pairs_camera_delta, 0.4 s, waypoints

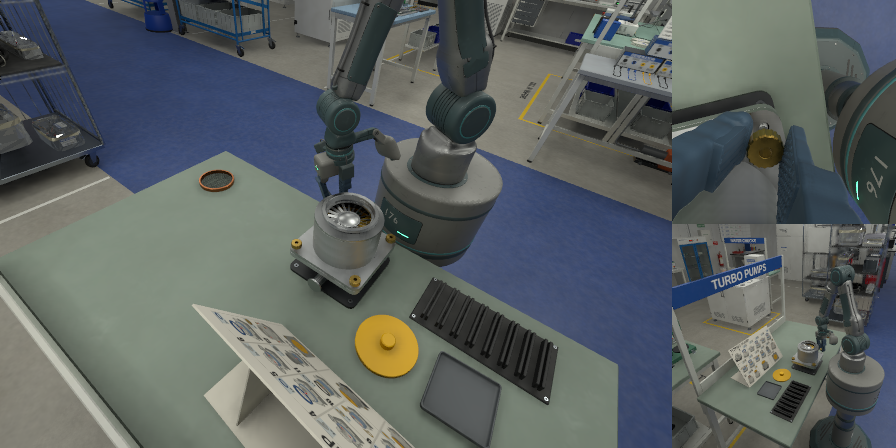R 15 -68 834, 4 67 74, 90 -34 26, 24. Base. Camera 647, 10 -72 -69

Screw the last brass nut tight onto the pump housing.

position x=-2 y=+13 z=+14 grip=-24 | base forward=+0 left=+0 turn_left=+0.0
